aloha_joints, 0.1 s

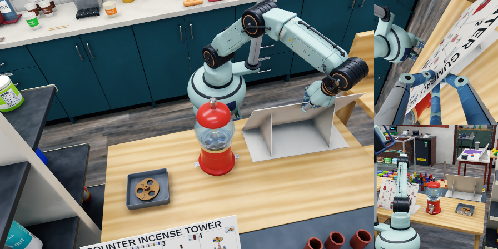R joints -26 31 66 6 102 22, 401 236 246, -51 -4 -86, 86 6 -51, 5, tips 0 -10 145, 2 8 145, -12 7 141. Torso joints 143. Base. Camera 1082 -255 939, -71 3 -70, 16 98 -12
[-0.446, 0.534, 1.147, 0.104, 1.775, 0.383, 0.04, 0.000, -0.010, 0.145, 0.002, 0.008, 0.145, -0.012, 0.007, 0.141, 0.143, 0.000, 0.000, 0.000]

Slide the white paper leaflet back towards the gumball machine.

[-0.447, 0.531, 1.155, 0.103, 1.769, 0.383, 0.36, 0.000, -0.038, 0.145, 0.032, 0.021, 0.146, -0.034, 0.020, 0.145, 0.143, 0.000, 0.000, 0.000]
